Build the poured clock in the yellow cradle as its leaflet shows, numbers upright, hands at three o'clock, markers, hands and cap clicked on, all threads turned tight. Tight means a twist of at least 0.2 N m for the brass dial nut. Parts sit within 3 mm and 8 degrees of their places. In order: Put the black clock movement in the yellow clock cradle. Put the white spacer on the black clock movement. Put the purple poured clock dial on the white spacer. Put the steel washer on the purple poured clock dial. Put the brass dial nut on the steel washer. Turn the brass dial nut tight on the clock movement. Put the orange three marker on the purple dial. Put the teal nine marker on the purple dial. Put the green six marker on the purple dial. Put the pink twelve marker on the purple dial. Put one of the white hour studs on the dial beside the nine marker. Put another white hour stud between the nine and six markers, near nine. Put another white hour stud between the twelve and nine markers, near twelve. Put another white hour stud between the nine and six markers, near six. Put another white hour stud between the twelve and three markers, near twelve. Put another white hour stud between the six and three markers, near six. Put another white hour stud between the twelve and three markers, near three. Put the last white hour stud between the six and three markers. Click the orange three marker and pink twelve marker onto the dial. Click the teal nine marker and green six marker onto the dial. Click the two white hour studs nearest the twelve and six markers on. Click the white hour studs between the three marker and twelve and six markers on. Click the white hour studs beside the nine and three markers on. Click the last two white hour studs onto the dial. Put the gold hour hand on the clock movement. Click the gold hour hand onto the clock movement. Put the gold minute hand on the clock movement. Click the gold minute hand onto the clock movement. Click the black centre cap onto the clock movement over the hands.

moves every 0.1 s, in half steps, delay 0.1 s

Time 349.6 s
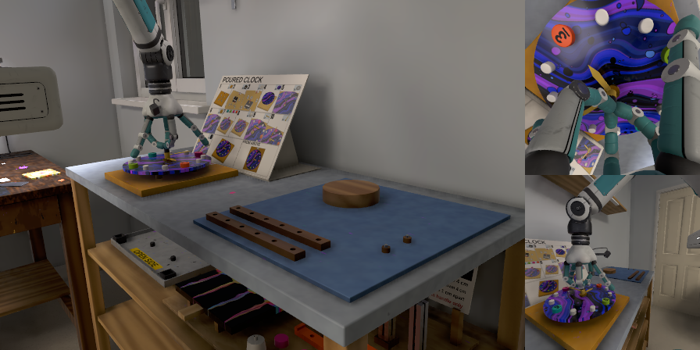C514 R432551548500600500438500579000t500494630i604466637m507505631r493506632l396466636e415423471

R501498494
R501498494t500501500m497499499l498499499
Rt500497500i504499496m499502499r501502499l497499497
Rt500493501i504499496m502506500r498505500l495498495
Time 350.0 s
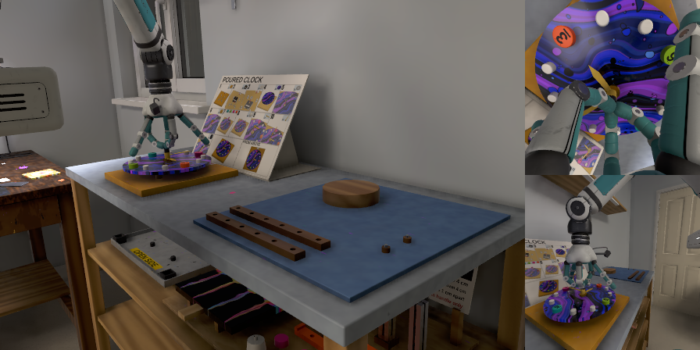C514 R432551547500600500439500579000t500494631i608465634m506505632r493506633l393466635e415423470

R501498496t500492501m503507500r498506500l496499497
Ri502499498m502505501l494498494
Rt500497501l494498494
Rt500497500m501502500r498502500l497499497
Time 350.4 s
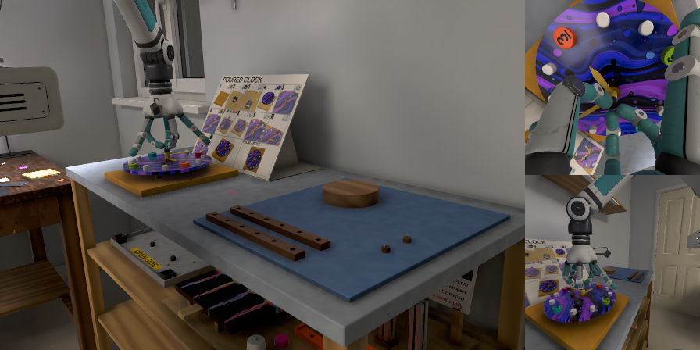C514 R432551547500600500439500579012t500486632i608465634m509511632r492512632l390465632e415423470

R500494498t500496500m502503500r498503500
R501486496i504499496
R499476492t500495500m504505500r497505500
R500464478t500493500i503499498m505507500r495506500
